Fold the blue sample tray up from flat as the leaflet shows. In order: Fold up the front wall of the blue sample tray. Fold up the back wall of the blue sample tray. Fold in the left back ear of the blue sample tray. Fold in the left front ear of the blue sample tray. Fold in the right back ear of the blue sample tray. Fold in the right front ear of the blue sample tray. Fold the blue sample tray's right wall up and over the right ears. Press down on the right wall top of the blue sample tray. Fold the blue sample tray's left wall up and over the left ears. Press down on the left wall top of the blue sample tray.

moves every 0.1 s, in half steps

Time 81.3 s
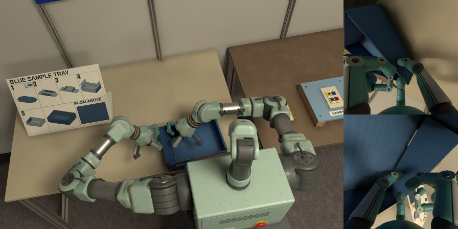C557 R475827424434574485428433484011t500497648i516509608m483509608e584783432 L462823421556582512420557483010t500500647i516491608m483491608e394773353

R452508479498506510500t500499501 L521502503
R453498484 L523500501
R453504484t500501500
R457510483
R469514486t500504499 L522506501500502496500t500494498
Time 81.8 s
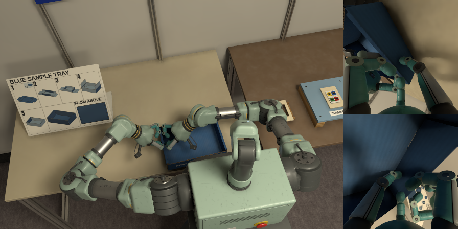C557 R469829423432572487429430486013t500493650i516509608m483509608e579785430 L463823421555583511419556484013t500505649i516491608m483491608e394774354

Lt500493498
hold
Rt500507497 Lt500491496
Rt500508496 Lt500489495
Rt500509496 Lt500488495
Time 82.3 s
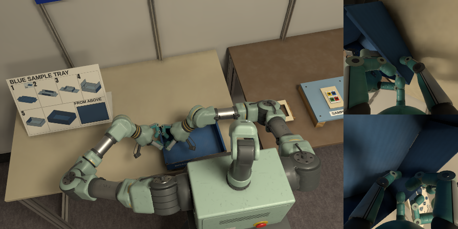C557 R469830423432572487429431486013t500494649i516509608m483509608e579786430 L463823421555583511419556484013t500506649i516491608m483491608e394774354

R490500489t500510495 L517504496t500487494
R511498490498498504500t500511495 L495504491t500486493
R537492490499498502500t500511495 L473496482
R554464491501498498500t500512494 L474462475501500498500t500487493
R563434495500500496500t500508496 L487430470501500503500t500493496
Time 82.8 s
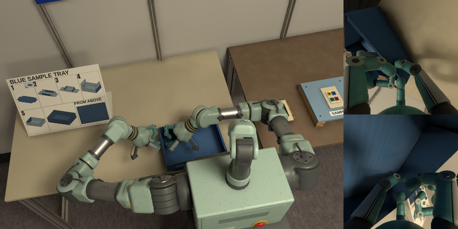C557 R473828422432572487429431486013t500506644i516509608m483509608e582786430 L459821419556582511420557484015t500492643i516491608m483491608e393772351

R564410498501500494500t500499500 L524424469499500506500t500504502
R562400499501500494500t500495503e544426528 L553448473t500508504
R567400501501500494500t500493503 L554484482498500505500t500508504
R575406504501500494500 L537514490498500505500t500505502
R586418507501500494500t500498501 L513532495t500502501
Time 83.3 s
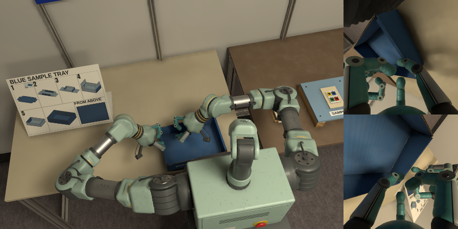C557 R486810422435575487427434486009t500500646i516509608m483509608e592772435 L466815416553584510417554484010t500499646i516491608m483491608e392769353

R595430507501498494500 L502538495
R602438507501498492500 L498528495
R600446507 L500520496t500506503
R576460507 Lt500507504
L503510497499500502500t500510507
